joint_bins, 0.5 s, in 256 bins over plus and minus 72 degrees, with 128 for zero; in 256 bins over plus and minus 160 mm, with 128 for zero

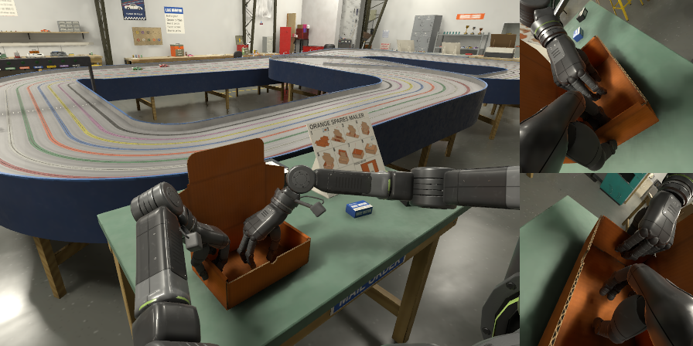R joints 63 24 -67 75 85 -59 -40, 529 -29 19, 2 4 -100, 21 98 5, 35, tips 14 22 124, 24 72 126, 6 72 125, -10 40 66, -22 39 60. L joints 55 16 -34 67 68 -91 -64, 542 103 42, 2 5 -100, 3 100 5, 3, tips 14 -30 122, 21 -48 123, 4 -48 121, -10 -43 55, -22 -42 51. Torso joints 277. Base. Camera 64 376 534, 69 -59 -42, -65 -76 1

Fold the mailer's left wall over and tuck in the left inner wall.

128 128 128 128 128 128 128 95 129 127 129 128 128 128 128 128 128 128 128 128 128 128 128 127 128 128 128 128 129 127 13 126 150 136 130 119 132 128 119 132 128 128 127 128 128 128 128 128 128 128
